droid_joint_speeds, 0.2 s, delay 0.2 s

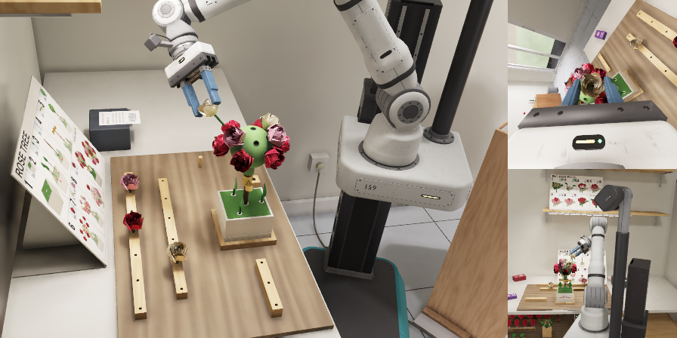R joints 74 30 86 49 92 -64, 362 -445 327, 64 52 -57, -8 -69 -72, 43. Torso joints 487. Base. Camera 1344 -228 870, -82 -9 -57, -16 98 8

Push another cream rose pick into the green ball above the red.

[0.00, 0.00, 0.01, 0.01, -0.01, 0.02, 0.69, 0.000, 0.000, 0.000, 0.00]
